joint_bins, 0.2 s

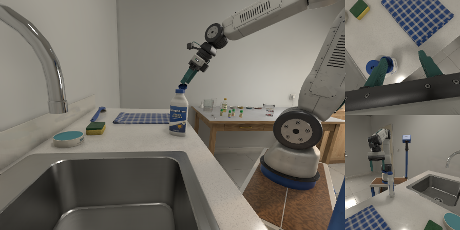R joints 0 -18 127 15 40 -26, 679 6 1149, 52 17 -84, 29 -96 -1, 66. Camera 240 673 1183, 59 -77 -24, -79 -61 4

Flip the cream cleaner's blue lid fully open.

125 128 130 144 132 127 154
